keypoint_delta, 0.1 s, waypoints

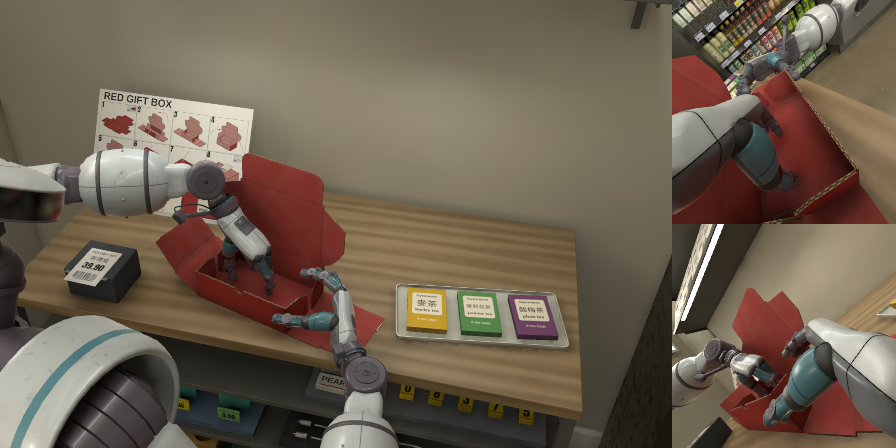R -64 986 1102, -86 6 51, 47 -29 83, 102, tips 22 -6 154, 29 110 155, 9 122 154. L -173 1035 1201, 0 100 0, -87 0 49, 48, tips 21 -12 153, 21 -106 154, 9 -54 91. Base. Camera 1057, 1 59 81, 100 -2 0

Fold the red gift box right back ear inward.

R500506504502494501498504495t500503501i500501500m496498501 L501511501493499503500501498t500502500i501499500m500500499 B500500500
